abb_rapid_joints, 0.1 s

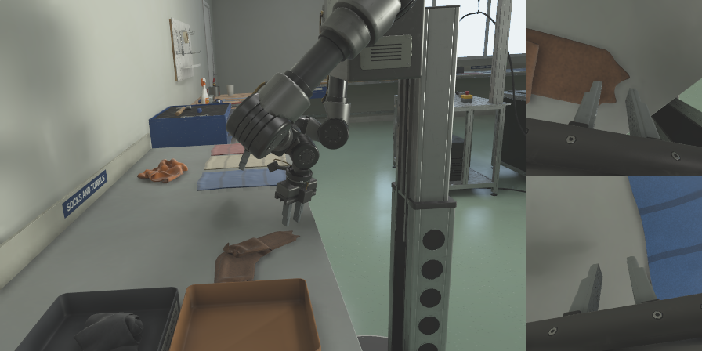R joints 0 -8 12 115 68 -88 -83, 418 -347 924, 42 1 -91, 3 -100 0, 32. L joints 50 19 -111 115 -56 -58 120, 270 75 869, 16 -20 -97, -78 -63 0, 32. Torso joints 939. Base. Camera 338 1214 1321, 0 -96 -27, -100 1 -5
T_ROB_R: MoveAbsJ [0.2,-7.6,11.9,114.8,68.0,-88.3,-83.3], vmax, fine, tool0;
T_ROB_R: g_MoveTo 32.5;
T_ROB_L: MoveAbsJ [50.0,19.1,-110.8,115.3,-55.9,-57.6,120.2], vmax, fine, tool0;
T_ROB_L: g_MoveTo 31.6;
Set_torso [939.2];
Set_base [0.0,0.0,0.0];

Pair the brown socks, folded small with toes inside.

T_ROB_R: MoveAbsJ [0.2,-7.7,12.0,114.8,67.9,-88.4,-83.4], vmax, fine, tool0;
T_ROB_L: MoveAbsJ [49.5,19.9,-111.0,114.4,-53.2,-57.5,117.1], vmax, fine, tool0;
T_ROB_L: g_MoveTo 28.6;
